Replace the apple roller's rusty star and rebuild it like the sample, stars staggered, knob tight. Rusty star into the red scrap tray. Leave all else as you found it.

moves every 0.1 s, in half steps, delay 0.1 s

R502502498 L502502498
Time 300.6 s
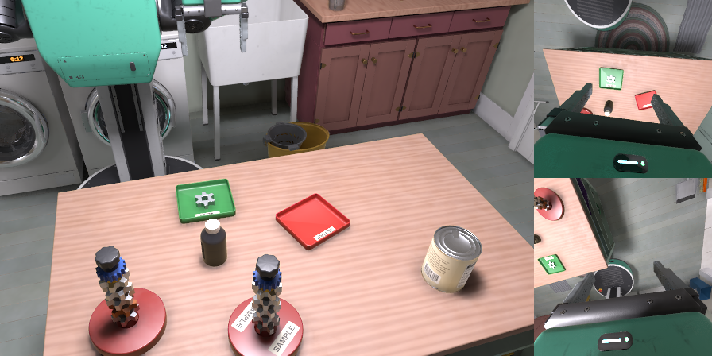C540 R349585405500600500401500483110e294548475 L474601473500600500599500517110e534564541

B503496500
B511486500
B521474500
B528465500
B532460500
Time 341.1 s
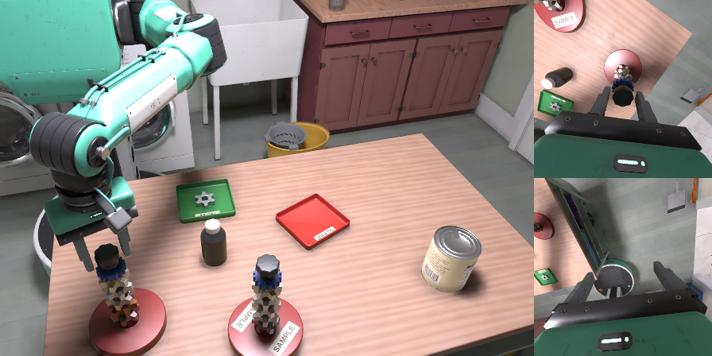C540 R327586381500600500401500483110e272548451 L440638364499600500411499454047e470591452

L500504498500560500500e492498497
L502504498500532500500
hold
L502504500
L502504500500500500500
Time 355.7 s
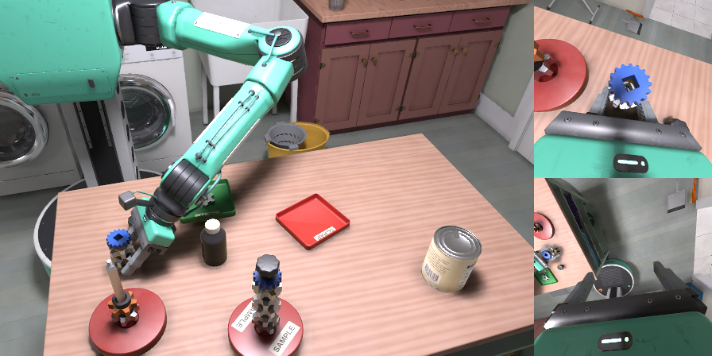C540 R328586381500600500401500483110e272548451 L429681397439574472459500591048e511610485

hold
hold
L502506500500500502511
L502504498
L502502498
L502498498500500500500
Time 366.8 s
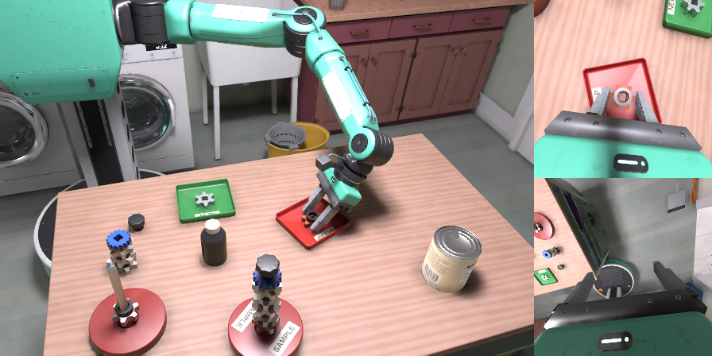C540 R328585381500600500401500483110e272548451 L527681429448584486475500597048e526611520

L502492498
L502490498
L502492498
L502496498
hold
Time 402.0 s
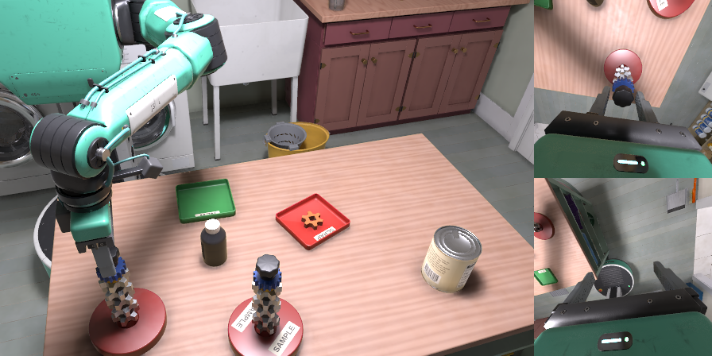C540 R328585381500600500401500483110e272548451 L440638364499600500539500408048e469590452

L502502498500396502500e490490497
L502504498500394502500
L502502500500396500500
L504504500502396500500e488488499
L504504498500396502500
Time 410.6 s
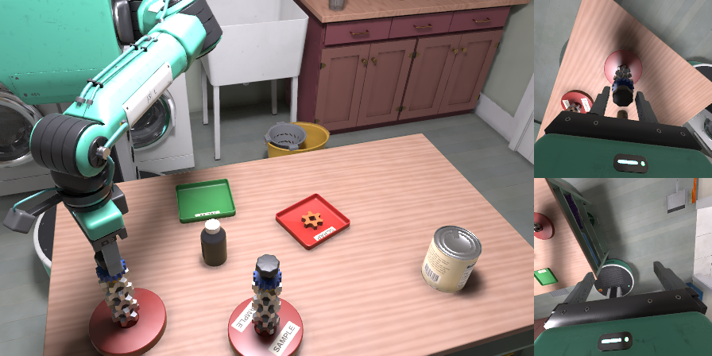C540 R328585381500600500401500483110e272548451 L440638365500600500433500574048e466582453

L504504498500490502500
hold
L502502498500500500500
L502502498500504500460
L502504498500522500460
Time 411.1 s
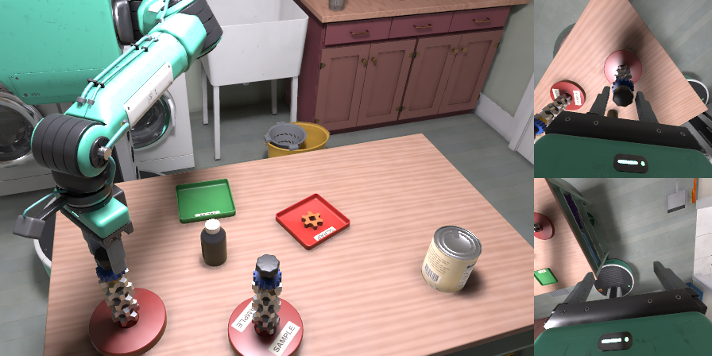C540 R328585381500600500401500483110e272548451 L440638364499600500422500563048e466582453

L502504500500546500460
L502504500500574500490e494500496
L502504500500596500490
L502504500500604498490
L502504500500606498500e496506494
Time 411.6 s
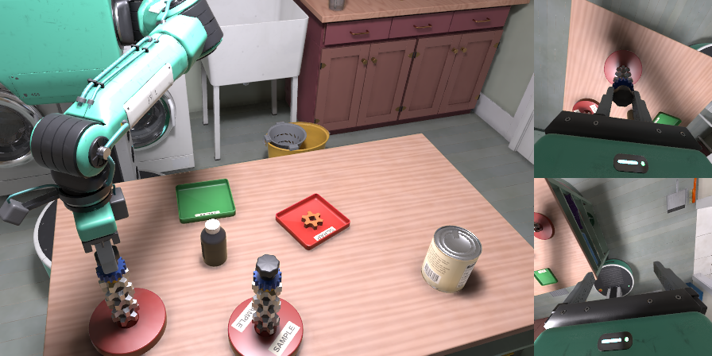C540 R327586381500600500401500483110e272548451 L440638364499600500465500594034e467583453

L502504500500606500500
L504504498500606500500
L504506498500606500500e494504496
L504506498498606500500
L504506498498608500500
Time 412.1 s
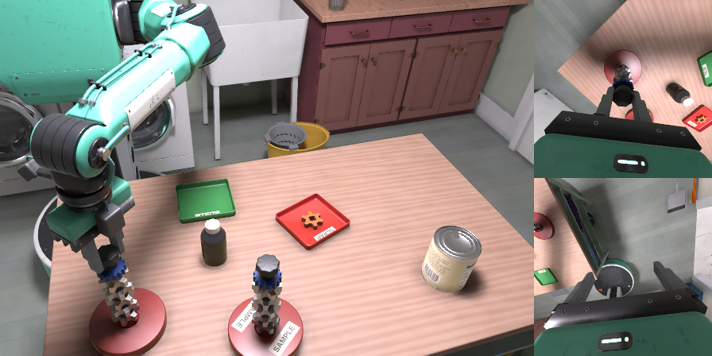C540 R328585381500600500401500483110e272547451 L440638365499600500560501580034e468586453

L504506498500606500500e496508496
L502506498498608500500
L502506498498608500500e498504498
L502506498500606500500
L502506498500606500500
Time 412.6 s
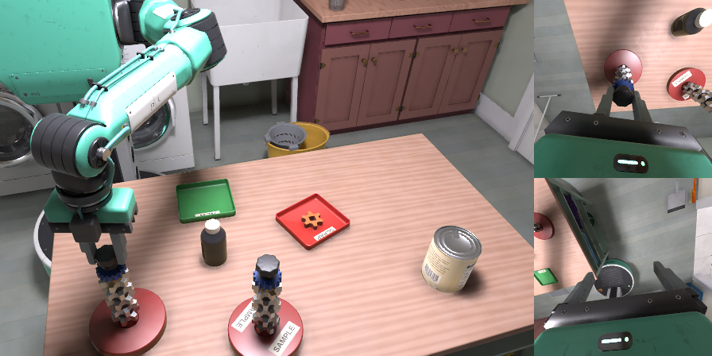C540 R328586381500600500401500483110e272548451 L440638365499600500600501491034e469588453

L502506498500606500500e496502498
L502506498500608500500
L502506498498606500500
L502506498498604500500e498504498
L502506498498606500500
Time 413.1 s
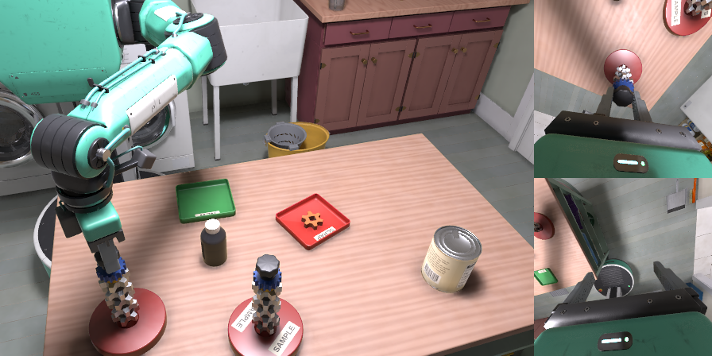C540 R328585381500600500401500483110e272547451 L440638364499600500546500411034e469591452

L502506498498606500500
L502506498498608500500e498502498
L502506498498608500500
L502506498498606500500
L502506498498606500500e498500498
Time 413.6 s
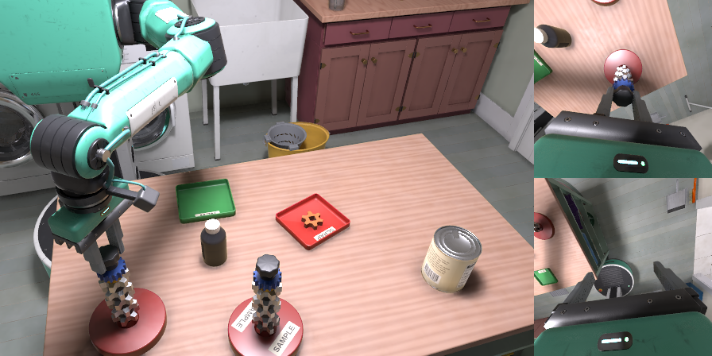C540 R328585381500600500401500483110e272547451 L440638364500600500449500414034e469592452

L502506498498606500500
L502506498498602500500
L502506498498582500500
L502506500500562502500e496498498
L502506500500534502500
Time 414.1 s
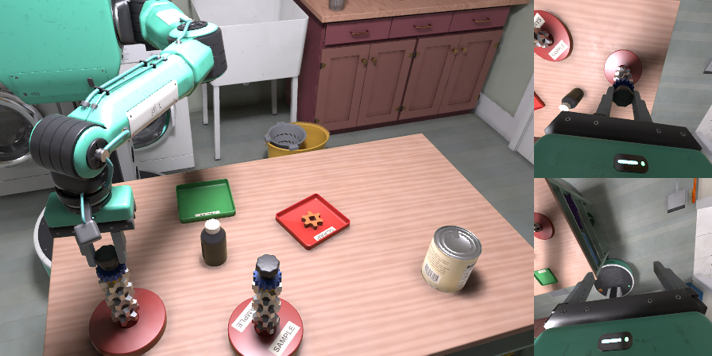C540 R328585381500600500401500483110e272547451 L440638364500600500401500489034e470594452

hold
hold
L502504498500476502514
L502504498500450502500
L502502498500426502500
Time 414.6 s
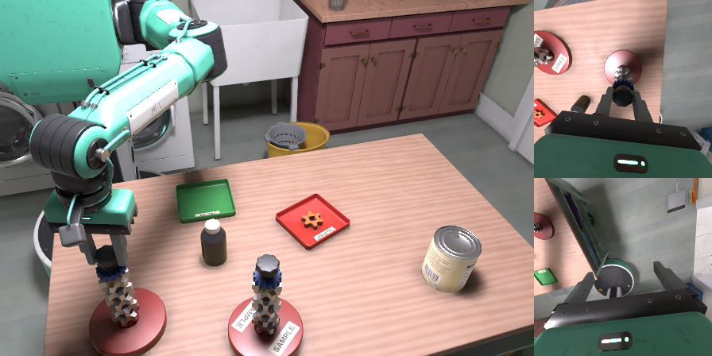C540 R328585381500600500401500483110e272547451 L440638364500600500400500498046e470593452

L502502498500406500500e490488499
L500502498500398500500
L500502498500394500500
L502504498500396502500e492492497
L504504498500394502500
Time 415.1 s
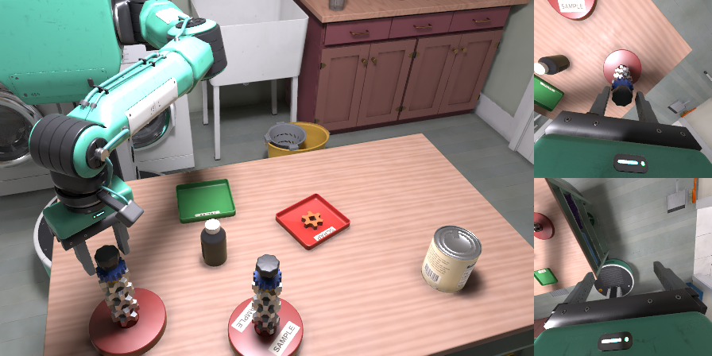C540 R327585381500600500401500483110e272548451 L440638364500600499436499423048e469593452

L504502500500396500500
L502504500502394500500e490490501
L502504500502396502500
L502502498500396502500
L502504498500394500500e490490499
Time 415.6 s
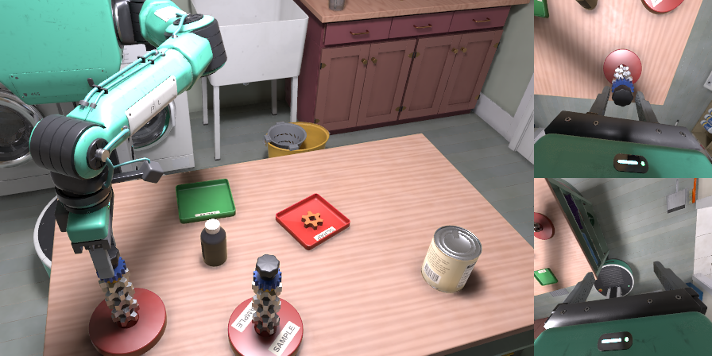C540 R328585381500600500401500483110e272547451 L440638364499600500530500405048e469591452

L502504500500394500500
L502502500500396500500
L504502498500396502500e490488499
L502504498500394502500
L502502500500394502500
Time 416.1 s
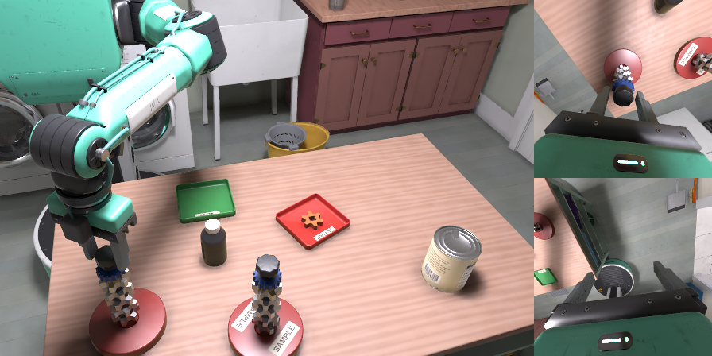C540 R328585381500600500401500483110e272548451 L440639364499600500596500474048e469589452

L502504500502394502500e490490499
L504504498502396500500
L502502498500394500500
L502502498500394500500e490488501
L504504498500396502500
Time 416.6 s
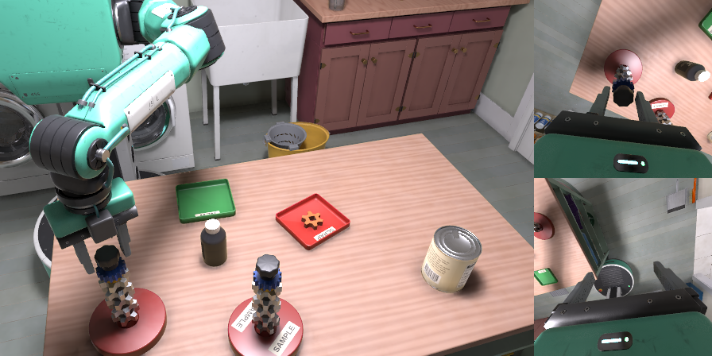C540 R327585381500600500401500483110e272548451 L440639364500600500574500567048e468587453

L502504500500394502500e492486501
L502504500500394500500
L500502498500396500500
L502502498500396500500e488488499
L504502498500400502500
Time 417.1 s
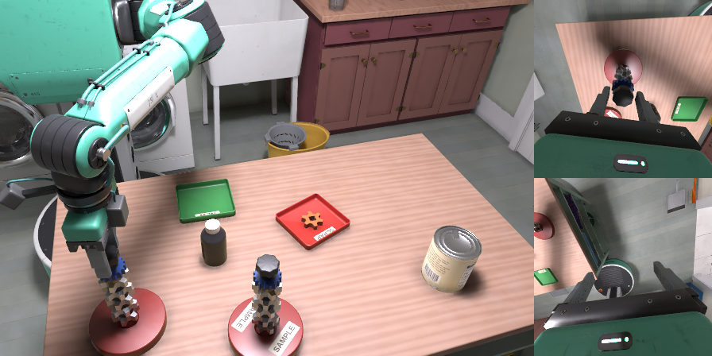C540 R328585381500600500401500483110e272547451 L440639364499600500484500599048e467585453

L502502500500416502500
L502506500500440500500e488488499
L502504498500468500500
L502502498500490500500
hold
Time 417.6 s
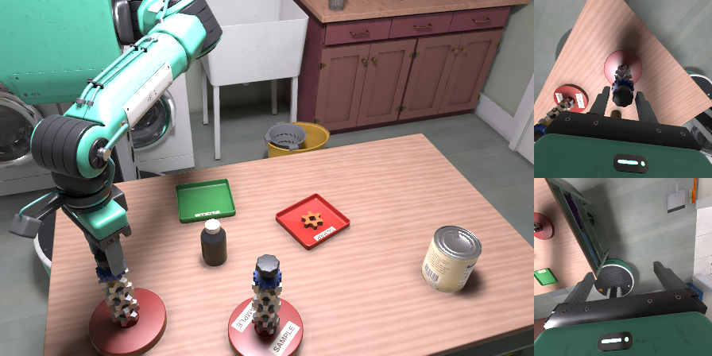C540 R328586381500600500401500483110e272548451 L440639364499600500426500568048e466582453

hold
L502504500500522500460
L502504500500548500460
L502504498500574500465
L502504500500596500500e498506496
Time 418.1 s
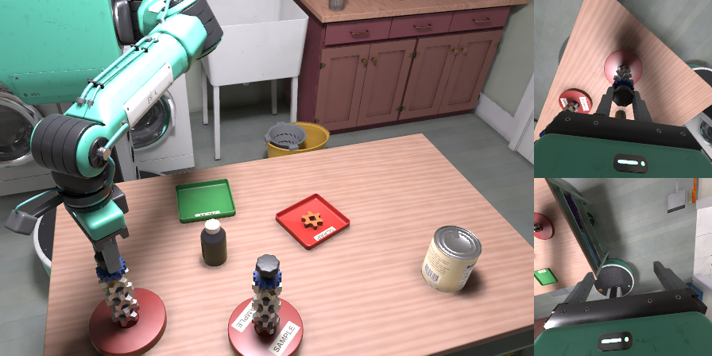C540 R328585381500600500401500483110e272548451 L440639364499600499439500579034e467583453

L502504500500606500500
L502504500500606500500
L502504500500606500500e496504496
L502504500500606500500
L502504500500606498500
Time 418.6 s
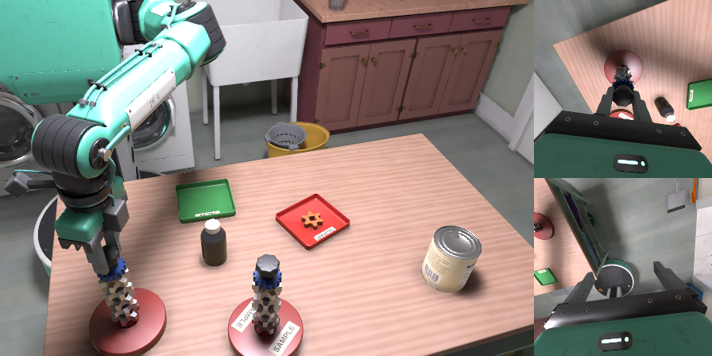C540 R328585381500600500401500483110e272547451 L440639364499600500529501596034e468585453

L504504500500606498500e496506498
L504504500500604500500
L504504500500606500500
L504504500500606500500e496504496
L504504500500606500500
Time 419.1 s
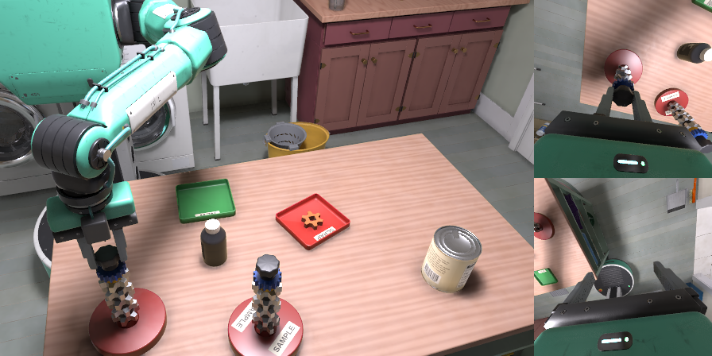C540 R327586381500600500401500483110e272548451 L440639364499600500596501528034e469588453

L504504500500604498500
L504504500500606498500e494502496
L504504500500604498500
L506504500500606498500
L506504500498604498500e496502496
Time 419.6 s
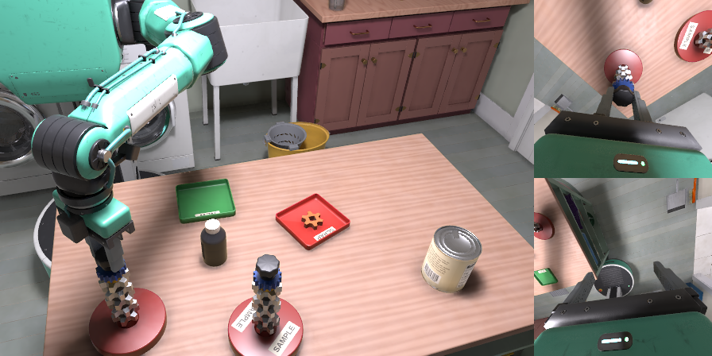C540 R327585381500600500401500483110e272547451 L440639364499600500575501434034e470590452

L506504498498604498500
L506504498498606498500e496502498
L504504498498606498500
L504504498498604498500e496500498
L504504498498604500500
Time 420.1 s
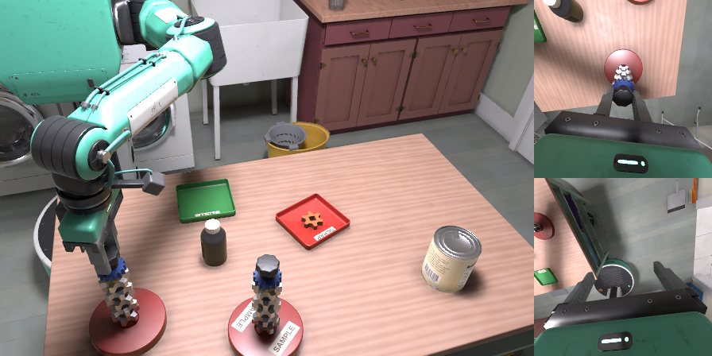C540 R328585381500600500401500483110e272547451 L440639364499600501485501401034e469592452

L504504498498606500500
L504504498498606500500e498502498
L504504498498604502500
L502504498498602502500e498498500
L502504498498582502500
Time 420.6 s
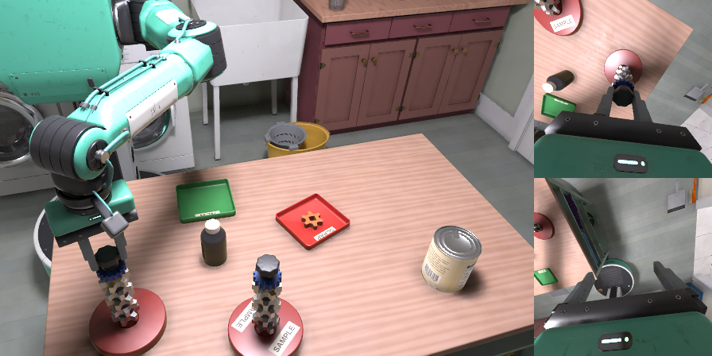C540 R328585381500600500401500483110e272547451 L440639364500600500409500458034e470594452

L502504498498560502500
L502504498498532502500
L502504498500512502500
L502504498500502502500
hold
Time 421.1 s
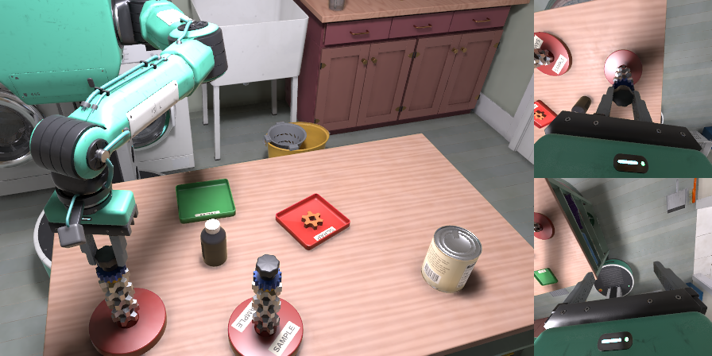C540 R328585381500600500401500483110e272547451 L440639364500600500400500504034e470594452

L502504498500496502514
L502504498500478502500
L502504498500454502500
L502504498500426502500e492490499
L502504498500406500500
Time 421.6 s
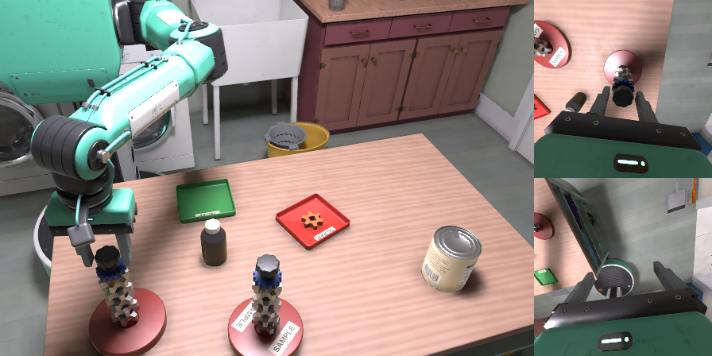C540 R328585381500600500401500483110e272548451 L440639364499600500401499487048e470594452

L502502500500396500500
L502502500500396502500e494492496
L502502498500394502500
L502502498500394500500
L502504500502394500500e490490499
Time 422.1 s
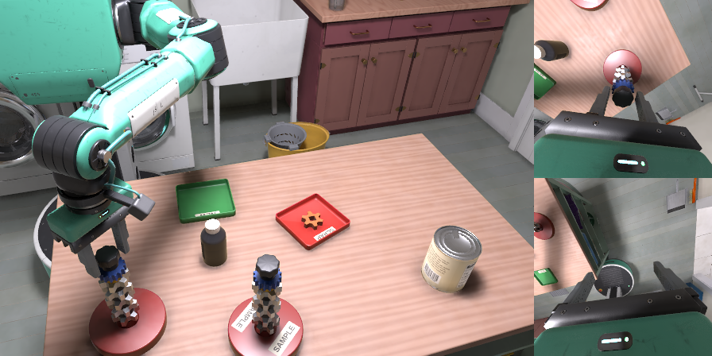C540 R328585381500600500401500483110e272548451 L440639364499600499453499412048e470592452

L502504500502394502500
L502502498500394500500
L504504498500394500500e490490497
L502504500500396502500
L502502500500396502500
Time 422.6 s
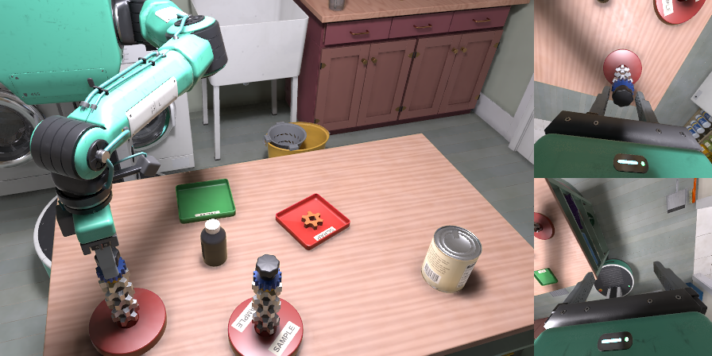C540 R328585381500600500401500483110e272547451 L440639364500600500549500413048e469591452

L504504498500396500500e488488497
L502504498502396500500
L500502498500394502500
L502502500500396502500e492486499
L504504500500396502500
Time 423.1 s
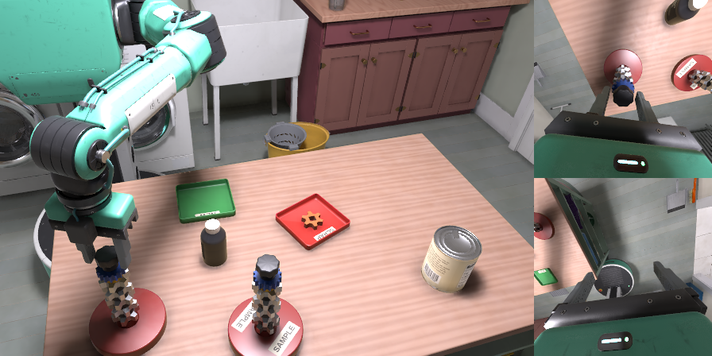C540 R327586381500600500401500483110e272548451 L440639364500600500600500493048e469589452

L502502498500396500500
L502504498500394500500e490490499
L502502498500396502500
L502502500500396502500
L504504500500396502500e492488499
